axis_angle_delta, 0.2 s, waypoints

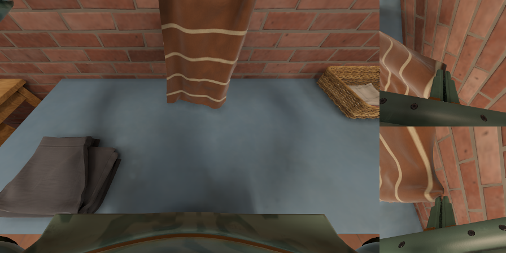R 646 -187 446, 85 15 -50, 51 -3 86, 2. L 646 66 449, 84 -20 -50, 51 0 86, 2. Base. Head 0 56. Camera 164 0 497, 56 0 -83, 0 -100 0

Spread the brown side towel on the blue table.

right position: 0.7 -0.2 1.3; rotation: 0.75 -0.50 -0.44 3.3; gripper: 0.0
left position: 0.7 0.2 1.2; rotation: 0.02 -1.00 0.00 2.0; gripper: 0.0
base: 0.0 0.0 0.0
